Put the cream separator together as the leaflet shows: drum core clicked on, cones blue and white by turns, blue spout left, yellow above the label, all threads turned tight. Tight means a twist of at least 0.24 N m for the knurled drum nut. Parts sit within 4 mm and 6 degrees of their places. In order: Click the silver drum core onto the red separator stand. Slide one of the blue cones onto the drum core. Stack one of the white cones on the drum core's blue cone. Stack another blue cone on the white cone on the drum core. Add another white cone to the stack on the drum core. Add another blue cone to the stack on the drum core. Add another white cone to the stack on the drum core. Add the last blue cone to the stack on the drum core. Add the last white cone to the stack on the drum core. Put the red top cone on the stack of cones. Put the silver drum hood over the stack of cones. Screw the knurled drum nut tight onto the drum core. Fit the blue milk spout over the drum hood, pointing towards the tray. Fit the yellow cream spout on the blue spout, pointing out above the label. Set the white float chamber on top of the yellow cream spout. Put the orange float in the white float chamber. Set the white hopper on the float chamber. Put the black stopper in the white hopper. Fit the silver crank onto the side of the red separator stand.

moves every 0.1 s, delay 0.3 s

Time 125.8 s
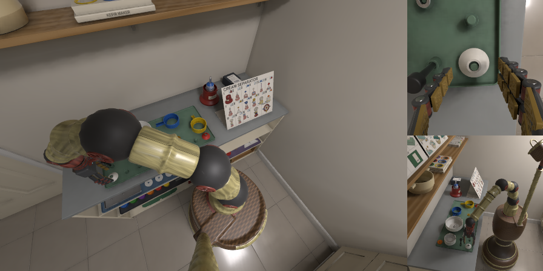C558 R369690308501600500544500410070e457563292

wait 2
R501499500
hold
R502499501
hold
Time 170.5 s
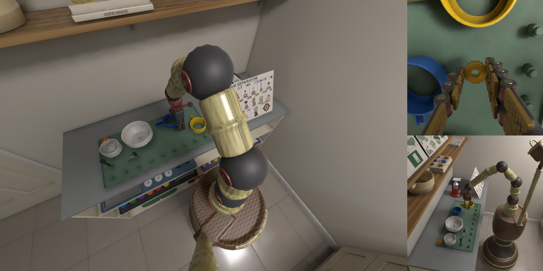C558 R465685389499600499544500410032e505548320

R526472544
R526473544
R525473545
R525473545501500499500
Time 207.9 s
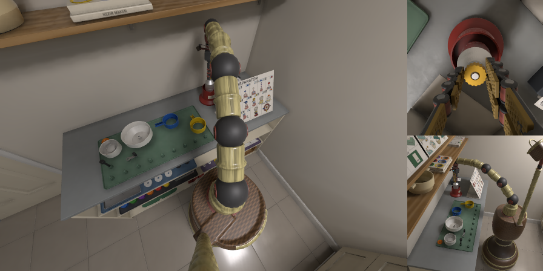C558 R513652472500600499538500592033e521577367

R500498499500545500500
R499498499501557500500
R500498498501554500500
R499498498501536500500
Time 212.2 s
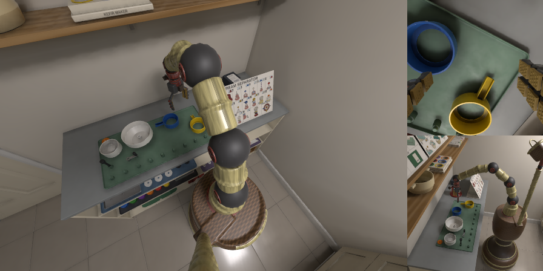C558 R459674423500600500554500584127e499556338

R481521481500489501500
R490514489500492501500
R498505496500496501500
hold
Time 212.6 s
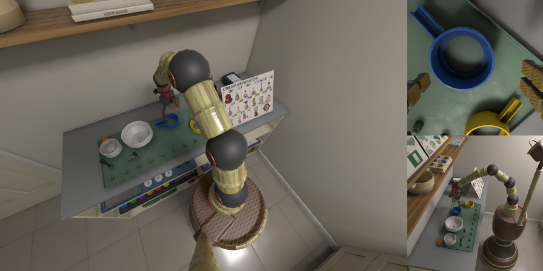C558 R446686411500600500539500592128e492559336

R501498500
hold
hold
hold
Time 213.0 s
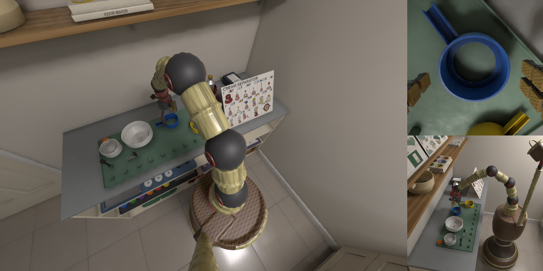C558 R443690408500600500531500595128e490560336

R501498500
R502498501
hold
hold
hold
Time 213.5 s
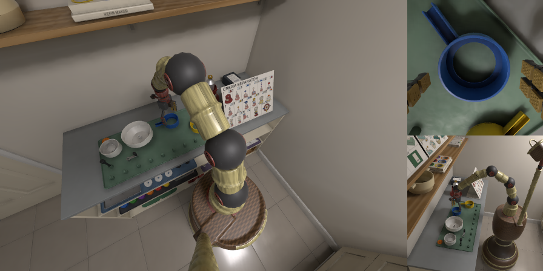C558 R443690408500600500531500595128e490560336

R500505498
R499513497499500499500
R500520497
R500522499500500500500
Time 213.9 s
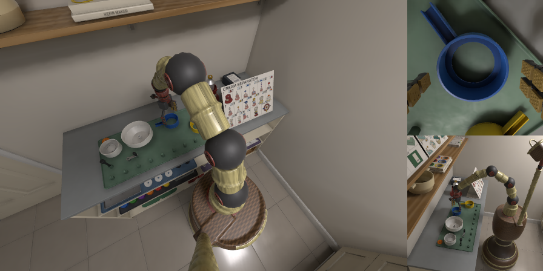C558 R443690409500600500532500595128e490560336

R501518499
R501512499
hold
R501501499
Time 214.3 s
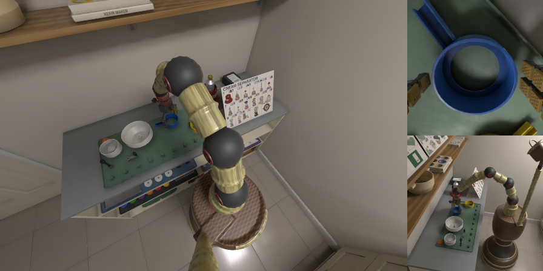C558 R443699408501600499531501595128e488564339

hold
R501499499500500500472
hold
hold
hold
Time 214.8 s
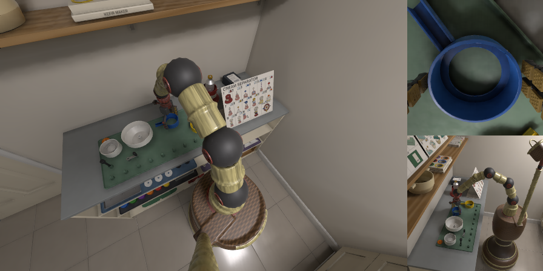C558 R443702408500600500531500595128e487566340

hold
hold
hold
hold
hold
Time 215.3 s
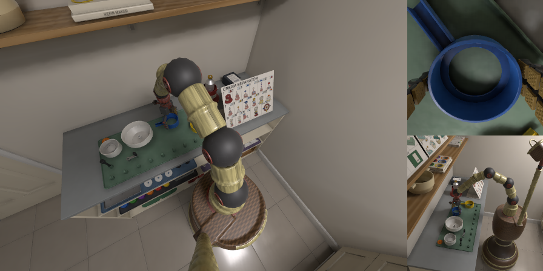C558 R443702408500600500531500595116e487566340

hold
hold
hold
R501490500
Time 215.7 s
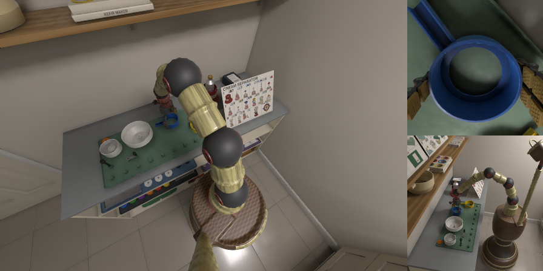C558 R443702408500600499531500595110e487566340

R502481501
R506470505500499500500
R513466510500498500500
R522463519500498500500
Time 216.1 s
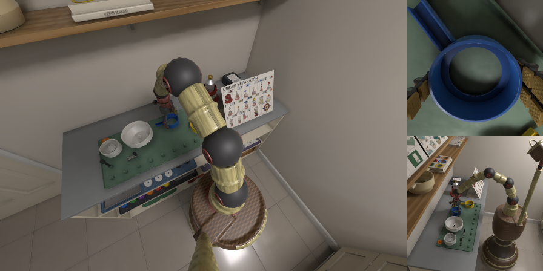C558 R443701408500600499531501595110e488565340

R529464526500498500500
R532464530500498500500
R534467530500498500500
R534468530500498500500
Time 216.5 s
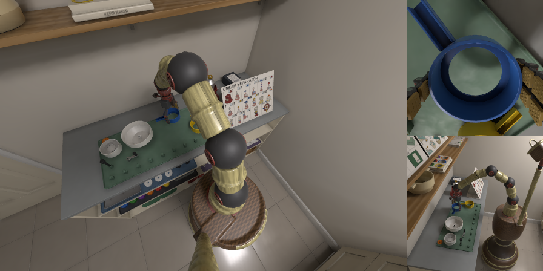C558 R448688412500600500529500596110e493560338

R534469530500498499500
R535469531500498499500
R535470532
R535471532501498500500
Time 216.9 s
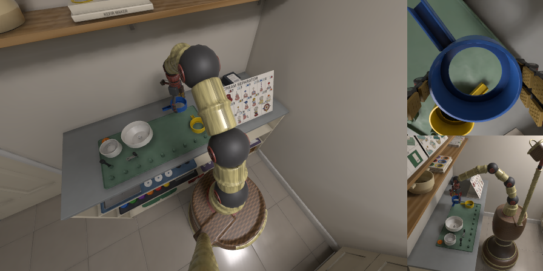C558 R461675425499600499526501596110e500557339

R535472532
R536473531501498499500
R536474532501498499500
R536475532500498500500
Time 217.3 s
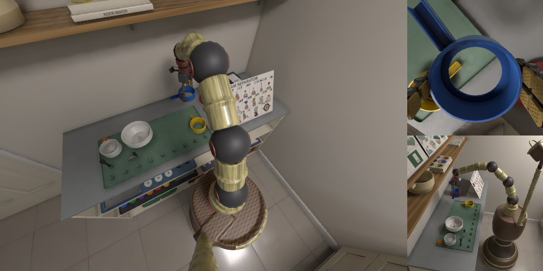C558 R476663438499600499524501597110e506557344

R536476532500498500500
R537478533500498500500
R537480533501498499500
R537485532501497499500
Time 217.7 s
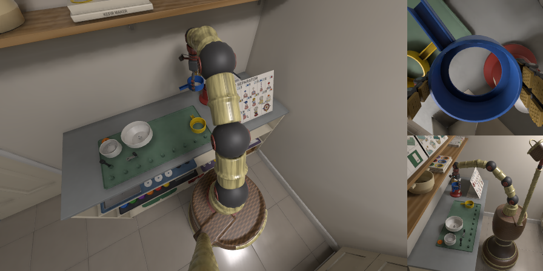C558 R491652452500600500521500598110e512561351

R534491529501497500500
R525500521501498500500
R514506511
R504506502500499499500
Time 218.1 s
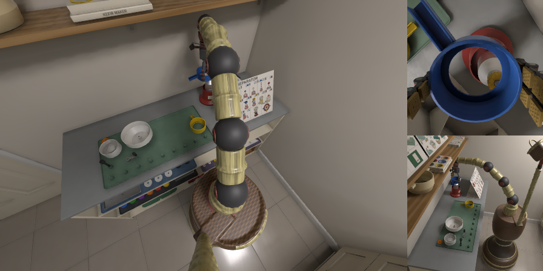C558 R506645466500600500517500598110e518569361

R500500499
hold
hold
hold
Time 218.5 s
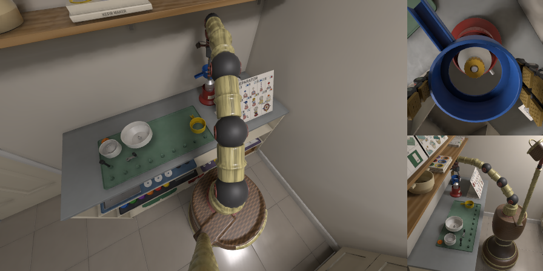C558 R513647472500600500515501599110e521576367

hold
R500498497
R499497496
hold
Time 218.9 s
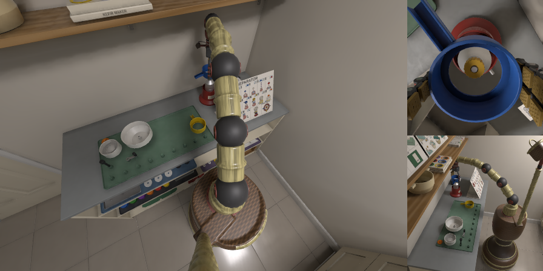C558 R514647472500600499515501599110e521576367

hold
R500499498
hold
R500503498
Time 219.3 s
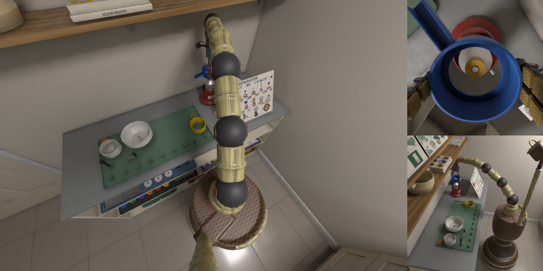C558 R513647472500600500515500599110e521576367

R500511498501500500500
R500522498
R500530498
R500535498
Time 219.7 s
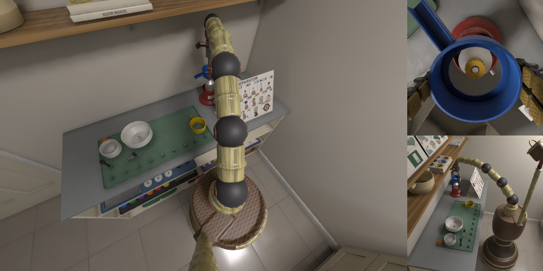C558 R513647472500600499515501599110e521576367

R500536498
R500532497
R500525498
R500518498
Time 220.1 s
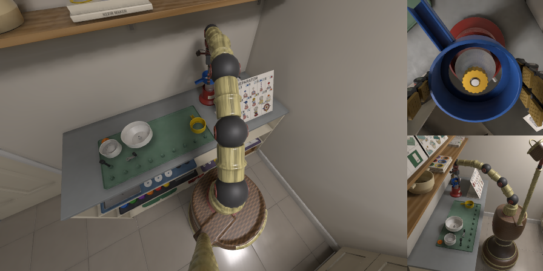C558 R513660472500600500515500599110e521578368

R500513498
R500508498500500500518
hold
hold
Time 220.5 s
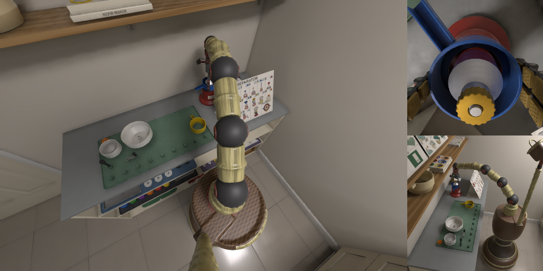C558 R513672472500600500515500599110e521580369

hold
hold
hold
hold
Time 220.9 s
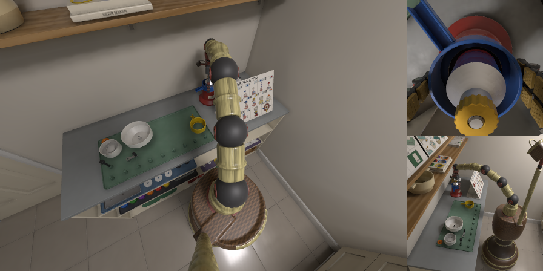C558 R513675472500600500515500599115e521581369

hold
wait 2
R500489498
R500479498
R500466498
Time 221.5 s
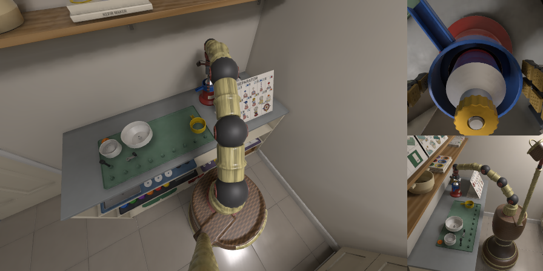C558 R513675472500600500515500599128e521581369

R499460494
R496454485500502500500
R493454473500503500500
R489464460500503500500
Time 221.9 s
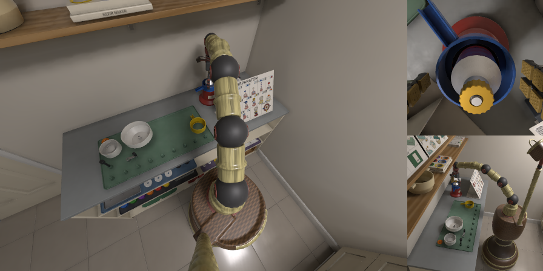C558 R513666471500600500515500599128e521579368

R487478450500503500500
R485495446499503500500
R485504446499503500500
R485513446499503500500
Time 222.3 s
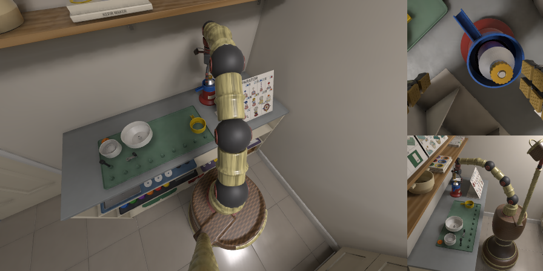C558 R510650459500600501519499598128e520566357

R486517447
R486521448499502500500
R487524449499503500500
R487528451499503500500
